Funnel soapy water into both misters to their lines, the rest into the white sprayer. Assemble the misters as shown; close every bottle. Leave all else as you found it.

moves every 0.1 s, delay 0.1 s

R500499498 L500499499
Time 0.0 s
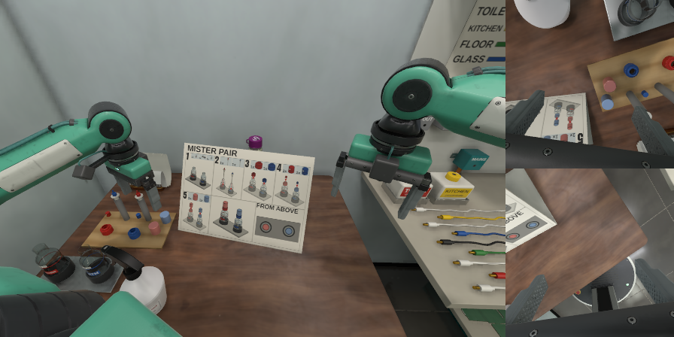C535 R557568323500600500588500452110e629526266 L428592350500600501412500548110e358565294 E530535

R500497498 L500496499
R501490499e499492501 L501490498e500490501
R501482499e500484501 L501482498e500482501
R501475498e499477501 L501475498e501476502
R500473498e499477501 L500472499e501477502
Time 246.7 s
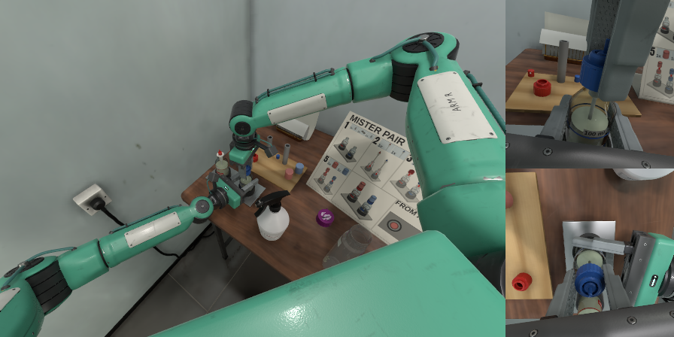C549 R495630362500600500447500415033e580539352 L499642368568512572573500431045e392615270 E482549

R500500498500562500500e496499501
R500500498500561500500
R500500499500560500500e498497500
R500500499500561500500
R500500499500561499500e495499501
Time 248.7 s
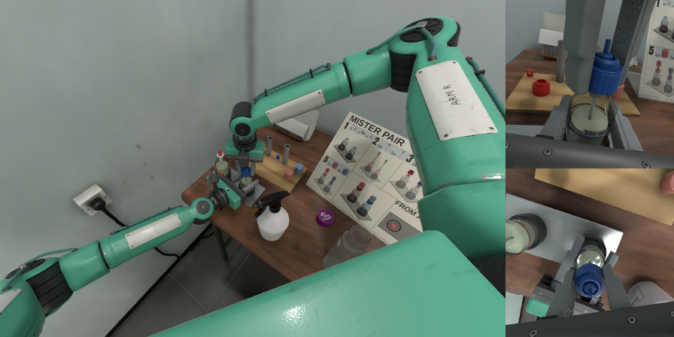C549 R495631362500600500597500477033e577533352 L499643368569512572572500431045e393615270 E482549

R499499497500557500500e498497500
R499499497500538500500
hold
R501499499500505500500
hold
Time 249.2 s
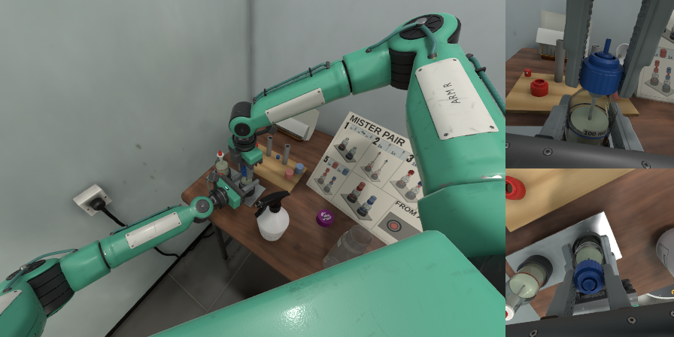C549 R495631361500600500565500424033e576532352 L500643368570512571571500430046e393616269 E482549

hold
hold
hold
hold
L498499500500497500526
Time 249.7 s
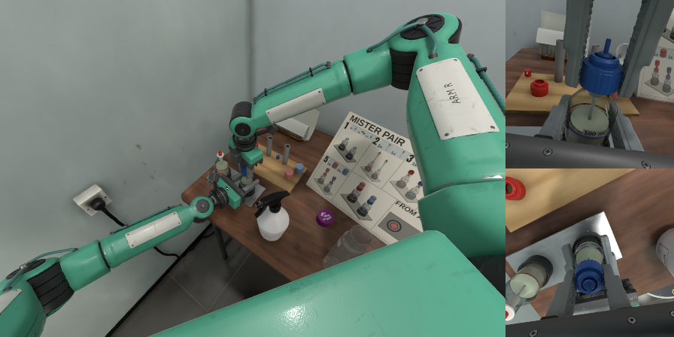C549 R495631361499600500565500424033e577532352 L500643368570512571571500430046e393615270 E482549

hold
hold
hold
R500500499500500500516
hold
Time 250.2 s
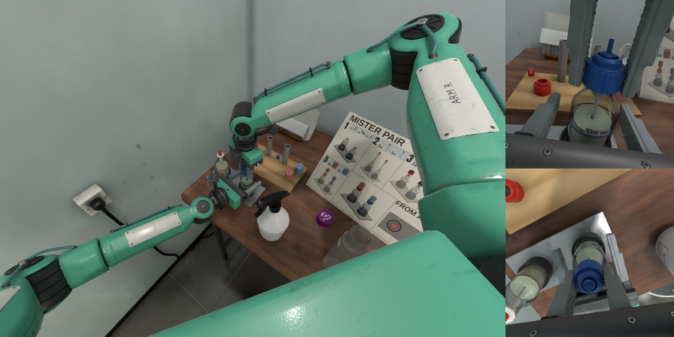C549 R495631361500600500563500423033e577532352 L499643368568513572573500432072e392614271 E482549

hold
hold
R499498499
R499486499 L492497491
R500472499 L482496481
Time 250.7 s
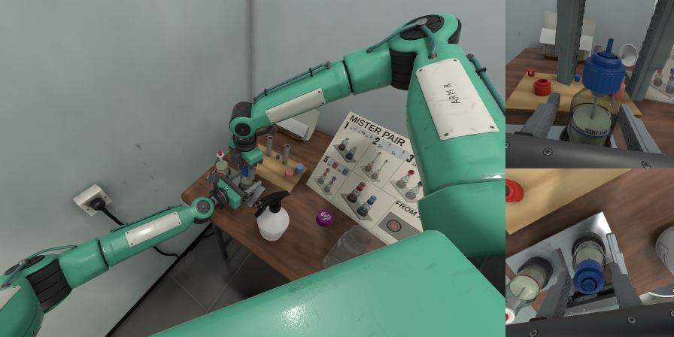C549 R495631361500600499563500422049e577532352 L499643368568512572573500432072e392614271 E482549

R500463499e505481495 L475494474
R500462499500500500507 L475494472
R500461501500498500500 L476495473
R500462502500496500500 L477496475
R501476506500485500500 L484496483
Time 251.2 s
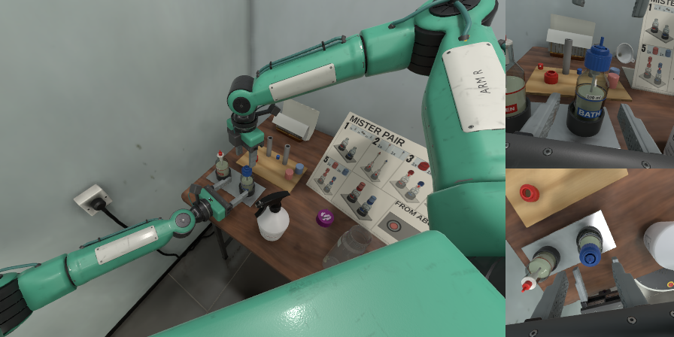C549 R495612362499600500565500424056e581524349 L487641355568513573573500432072e380611261 E482549

R502495510500473499500e499503501 L493497492
R503509513500465499500e496511504
R504514514500464500500e498513504
R504515514500463500500
R504514514500464500500
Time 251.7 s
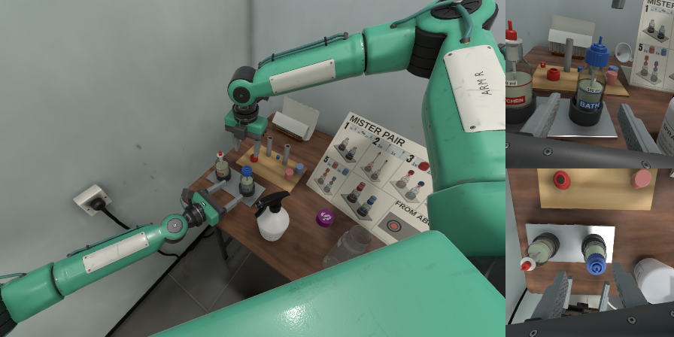C549 R496612368500600500594500466056e582525349 L484640352568513572573500432072e376611256 E482549

R503514514500464500500
R503515514500464500500e496514504
R503515514501463500500
R503514513501464500500
R503514514500463500500
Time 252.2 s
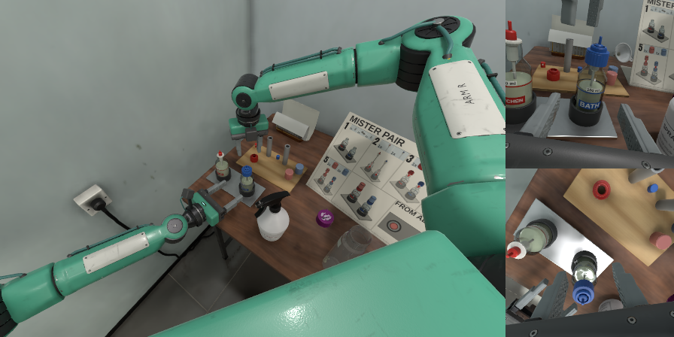C549 R498620376500600500595500531056e581532351 L484640352568513572573500432072e377611256 E482549

R503514514500463500500e495513503
R503514514500464500500e494513503
R503514514501464500500e494514503
R503515514501464500500e493514503
R503514514500463500500e495513502
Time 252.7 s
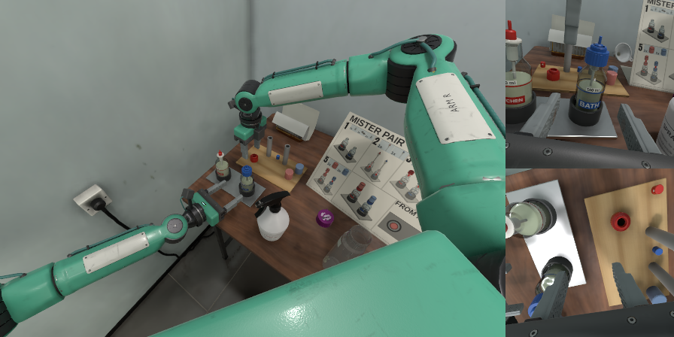C549 R499628384501600500556500583056e580540352 L484640352568513572573500432072e377611256 E482549

R503514513500463500500e495514502
R503514513500464500500e494514502
R503514514500464500500e493514502
R503514514500464500500e492514502
R503514514501463500500e493514502
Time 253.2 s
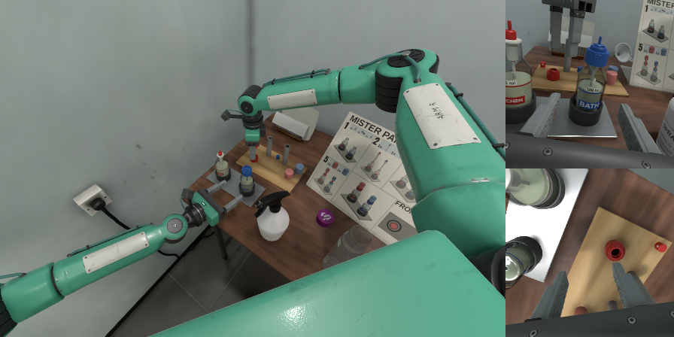C549 R500636392500600500493500600056e578546353 L484640352568513572573500432072e376611256 E482549

R503514513501464500500e491514502
R503514514500463500500e492515501
R503514513500464500500e491514501
R502509509500475500500
R501503504501489500500
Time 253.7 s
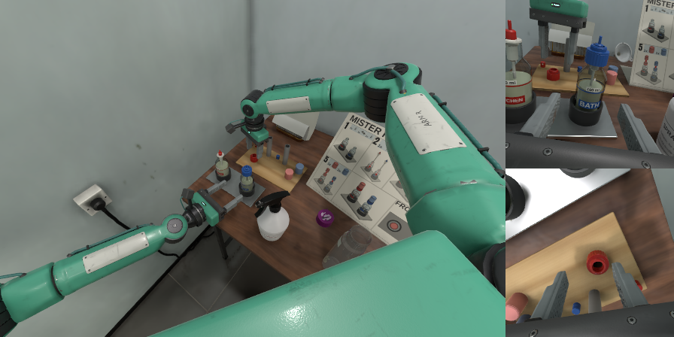C549 R501644399500600500435500576056e575553353 L484640352568513572573500432072e376611256 E482549

hold
hold
hold
hold
R499512502
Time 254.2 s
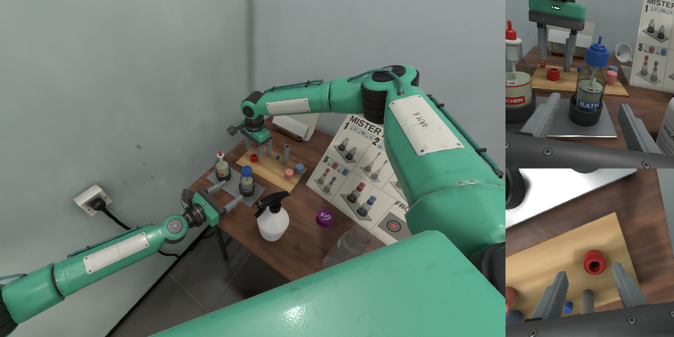C549 R501645400500600500432500573056e574554354 L484641352568513572573500432072e377612256 E482549

R498525504
R498530503
R499523501
R500513499
R500505499500500500460
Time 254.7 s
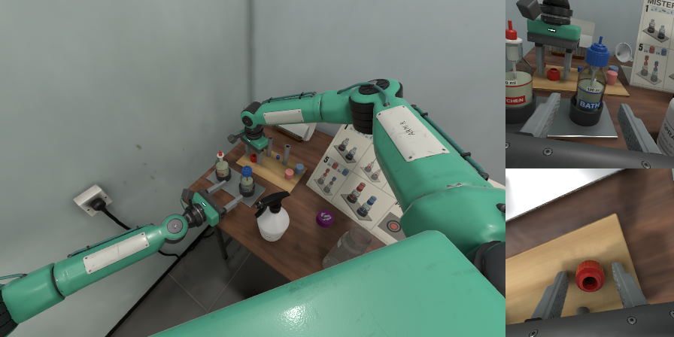C549 R501656401500600500432500573056e570561353 L484641352568513572573500432072e377611255 E482549

R500500499500500500460
R500499499500500500460
R500499499500500500467
R500497499 L497499501
R500485499e500492501 L481499513500496500500
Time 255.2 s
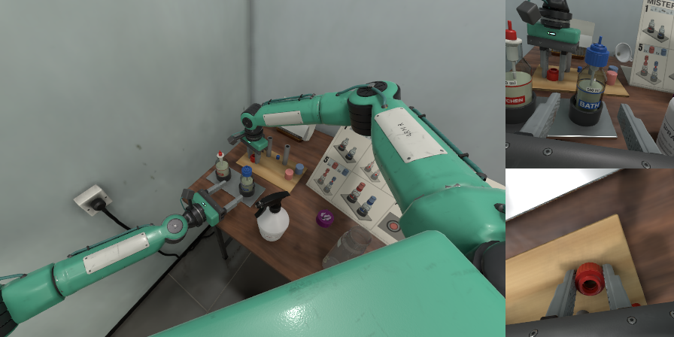C549 R501657402500600500432500573033e570562353 L484641352568513572573500432072e377611256 E482549

R500472500e503483501 L463499526500491500500
R500460499e506479501 L454497533501488500500
R500454499e507478500 L456498531501489500500
R499452498e508477500 L472499519500493500500
R495453496500499500500e503476499 L489499506
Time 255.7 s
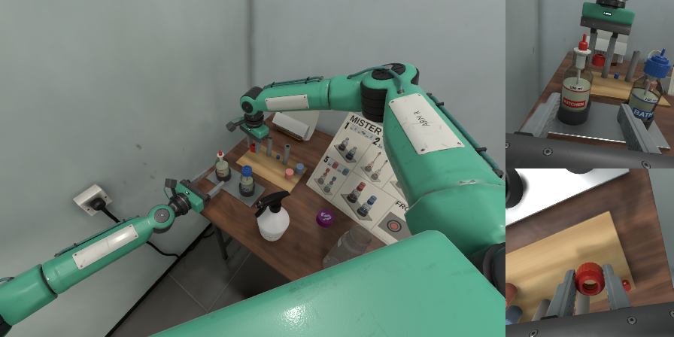C549 R501639402500600500432500573033e573553354 L465640365556512582583500444072e375611253 E482549

R486461488500491500500
R477469481500482500500
R468476475500476500500
R465479473500474500500e480492502
R463481471499473500500e476492502
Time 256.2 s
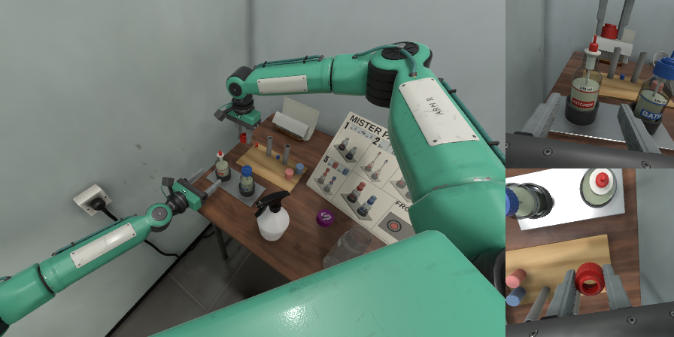C549 R490622393500600501415500553033e572543354 L463640366555512583583500445072e374610253 E482549

R464480471499474500500e476491501
R464480470500474500500e474493501
R467482473500476501500e478494500
R478488482500484501500
hold
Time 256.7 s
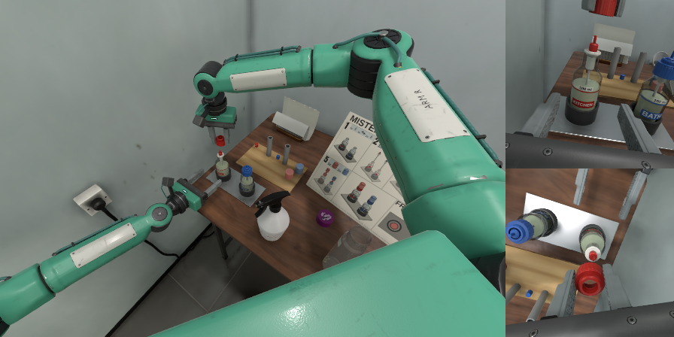C549 R473613379500600500400500510033e561538354 L464640366555512583583500445072e374611253 E482549

hold
hold
R501499499500500500500
hold
hold
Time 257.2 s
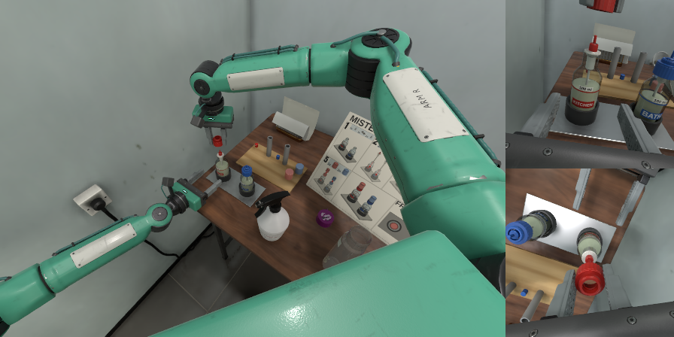C549 R472613378500600500400500507033e560538354 L464640366555512583583500445072e374611253 E482549

hold
hold
hold
hold
hold
